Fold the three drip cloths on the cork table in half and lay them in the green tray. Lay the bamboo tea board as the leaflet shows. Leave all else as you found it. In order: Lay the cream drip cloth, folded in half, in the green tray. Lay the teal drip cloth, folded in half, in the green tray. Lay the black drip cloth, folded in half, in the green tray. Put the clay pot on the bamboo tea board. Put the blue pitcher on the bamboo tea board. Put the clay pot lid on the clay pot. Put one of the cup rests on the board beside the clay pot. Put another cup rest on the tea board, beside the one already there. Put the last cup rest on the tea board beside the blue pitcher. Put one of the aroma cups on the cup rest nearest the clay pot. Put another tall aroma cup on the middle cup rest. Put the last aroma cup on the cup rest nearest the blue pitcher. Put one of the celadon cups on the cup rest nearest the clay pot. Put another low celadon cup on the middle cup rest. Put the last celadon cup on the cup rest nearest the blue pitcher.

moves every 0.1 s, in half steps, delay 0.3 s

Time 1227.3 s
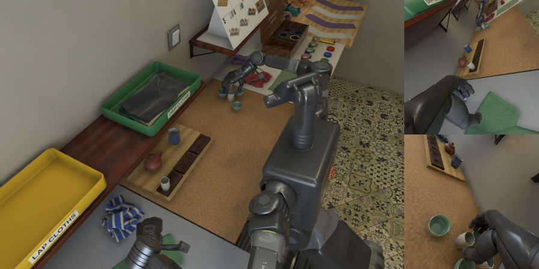C546 R542742567487599507404489474046t515516624i521577625m504578625r487578621l473580609e634689531 L466726356499599510508510401046t515484624i521423625m504422625r487422622l472420609e526673279

R500508500
hold
hold
hold
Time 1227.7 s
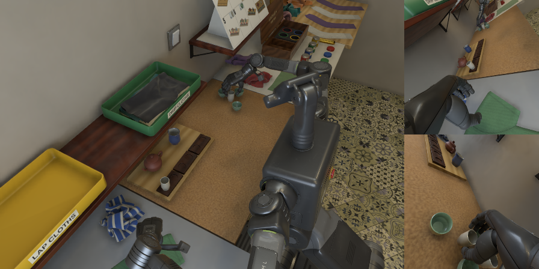C546 R542745567487599507404489474046t515516624i521577625m504578625r487578621l473580609e633689531 L466726356499599510508510401046t515484624i521423625m504422625r487422622l472420609e526673279

Rt500502500i500498500m500498500r500497500l500497500
Rt500503500m500499500
Rt500508500i500496500m500498500
Rt500501500i500499500m501500500
Rt500505500i500497500m500498500r500497500l500498500
Rt499500500m500498500r500498500
Rt500502500m500499500r500498500l500498500
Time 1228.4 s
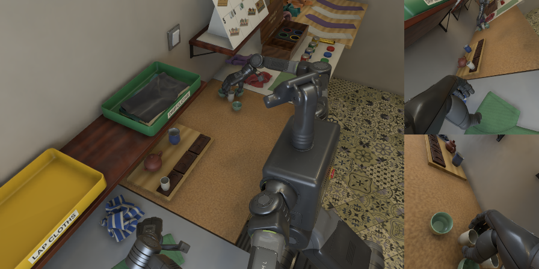C546 R542745567487599507404489474040t515520624i521575625m504576625r487575621l473577609e633690531 L466726356499599510508510401046t515484624i521423625m504422625r487422622l472420609e526673279

Rt500507499i500496500m500498500
Rt500502500i500497500m500496500r500497500l500497500
Rt500502500i500498500m500499500
Rt500506499i500496499m500499500r500495500l500495500
Rt501508498
Rt501506499m500498500r500496500l500496500
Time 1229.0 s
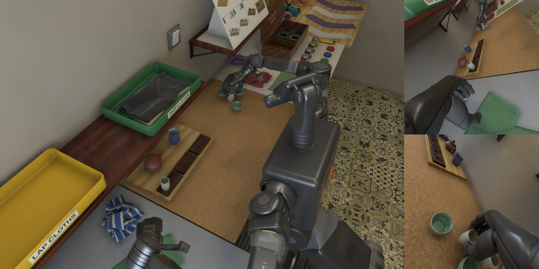C546 R542745567487599507404489474031t515525624i521570625m504572625r487572621l473574609e633690531 L466726356499599510508510401046t515484624i521423625m504422625r487422622l472420609e526673279

Rt501507498i500495499m500497499
Rm500496499
Rt500508498i500494499r500499500l500499500
hold
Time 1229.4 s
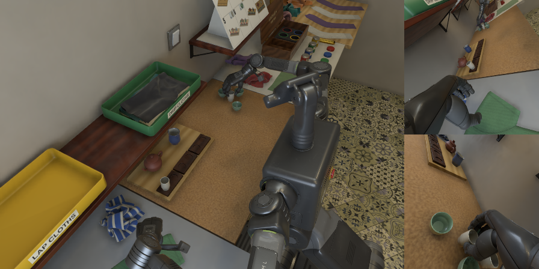C546 R542745567487599507404489474029t515527624i521570625m504572625r487567621l473569609e633690531 L466726356499599510508510401046t515484624i521423625m504422625r487422622l472420609e526673279

hold
Rt501509498
Ri499494499
Rt501510498l500499500
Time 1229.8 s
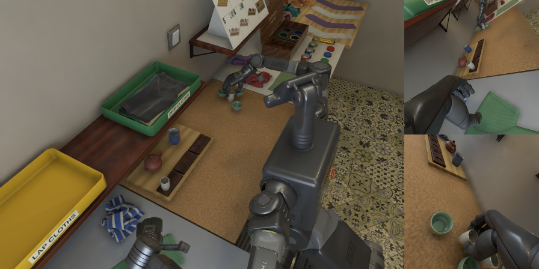C546 R542745567487599507404489474028t515527624i521569625m504571625r487565621l472568609e633690531 L466726356499599510508510401046t515484624i521423625m504422625r487422622l472420609e526673279

Rm500496499
Rt501511498r500499500
Ri500493498
Ri500492498
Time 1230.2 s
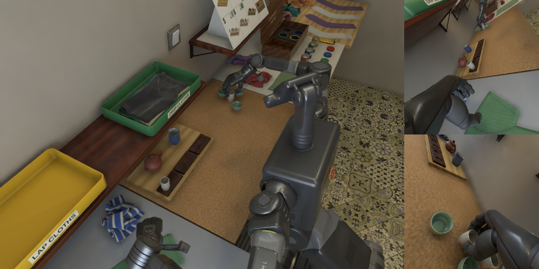C546 R542745567487599507404489474028t515527624i521569625m504571625r487565621l472567609e633690531 L466726356499599510508510401046t515484624i521423625m504422625r487422622l472420609e526673279

hold
R500490497t502512497m501495499
R498474496t502513497l500499500
R494462491500502500500
R490462480500504500500
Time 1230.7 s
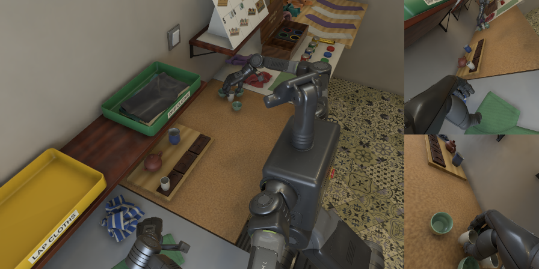C546 R542745567487599507404489474028t515527624i521568625m504571625r487564621l472567609e633690531 L466726356499599510508510401046t515484624i521423625m504422625r487422622l472420609e526673279

R482468464500506500500
R472476447500508500500
R465482434500510500500
R460488423500510500500
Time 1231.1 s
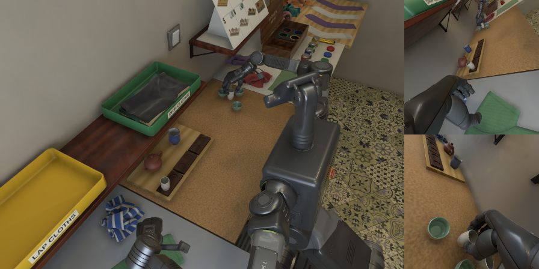C546 R541740566487599507404489475027t516527624i521568625m504571625r487564621l472566609e634689530 L466726356499599510508510401046t515484624i521423625m504422625r487422622l472420609e526673279

R459490422500510500500
R459492422500510500500
R462494424500510500500e487494508
R464496428499510502500
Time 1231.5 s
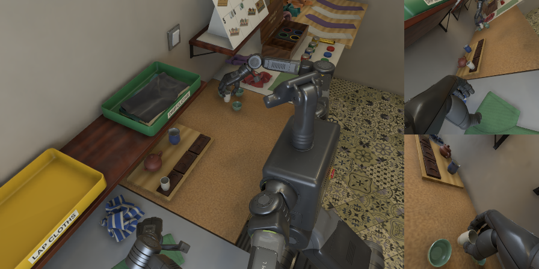C546 R535736554488599508402490481027t516527624i521568625m504571625r487564621l472566609e636688530 L466726356499599510508510401046t515484624i521423625m504422625r487422622l472420609e526673279

R467496430499510502500
R468500429500510500500
R470498430500510500500
R469498432500512500500
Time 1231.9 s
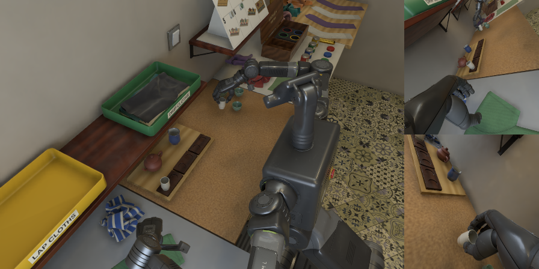C546 R527735539488599509401490488027t516527624i521568625m504571625r487564621l472566609e633687531 L466726356499599510508510401046t515484624i521423625m504422625r487422622l472420609e526673279

R469498432500512500500
R468498429500510500500
R468498429500510500500
R470498430500510500500
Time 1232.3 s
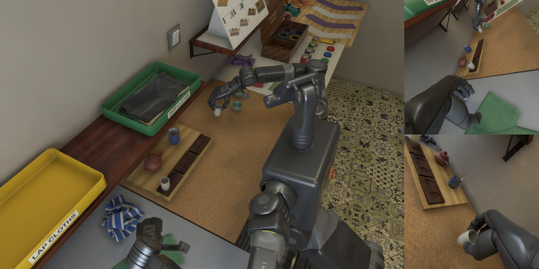C546 R521735525489599510401490495027t516527624i521568625m504571625r487564621l472566609e627688533 L466726356499599510508510401046t515484624i521423625m504422625r487422622l472420609e526673279

R469498432500510500500e436502509
R467498430500510500500
R466498429500510500500
R466500432498512499500
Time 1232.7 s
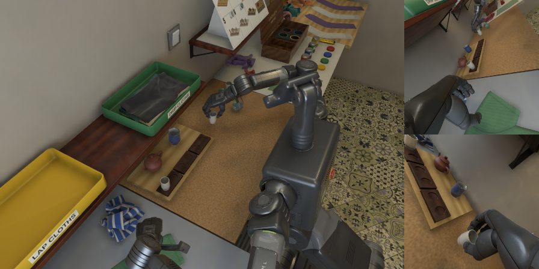C546 R515735511490599511401490502027t516527624i521568625m504571625r487564621l472566609e617690535 L466726356499599510508510401046t515484624i521423625m504422625r487422622l472420609e526673279

R466498432499510502500
R465498434499508502500
R465498434500508500500e411502486
R465500434500508500500
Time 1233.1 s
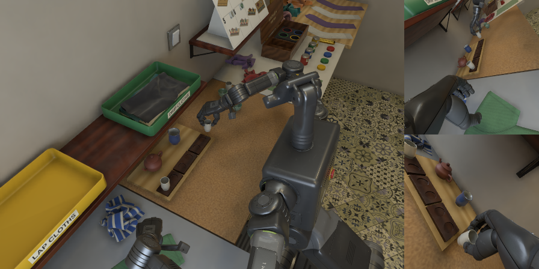C546 R508735497491599512401490509027t516527624i521568625m504571625r487564621l472566609e602691535 L466726356499599510508510401046t515484624i521423625m504422625r487422622l472420609e526673279

R465500434500506500500
R466500432500506500500
R465498434500506500500
R465500434500508500500e413500460
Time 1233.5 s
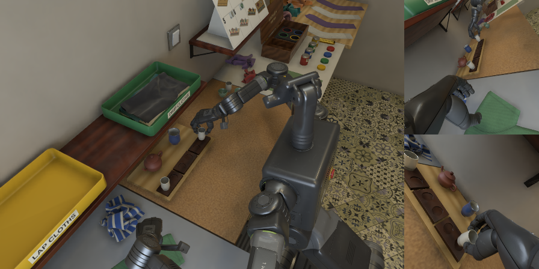C546 R501735484491599512402489515027t516527624i521568625m504571625r487564621l472566609e584692533 L466726356499599510508510401046t515484624i521423625m504422625r487422622l472420609e526673279

R465500434500508500500
R465500434502508501500
R464500435500506500500
R464502435500506500500
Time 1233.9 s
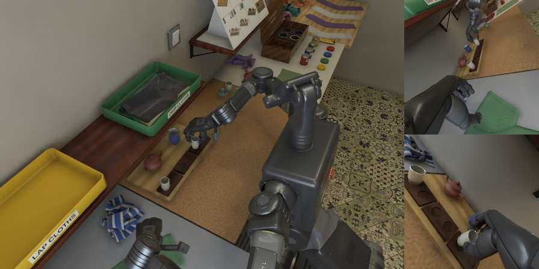C546 R493735471492599512402490519027t516527624i521568625m504571625r487564621l472566609e567694526 L466726356499599510508510401046t515484624i521423625m504422625r487422622l472420609e526673279

R466502439499504502500
R472504447e450500450
R478506459
R484504468
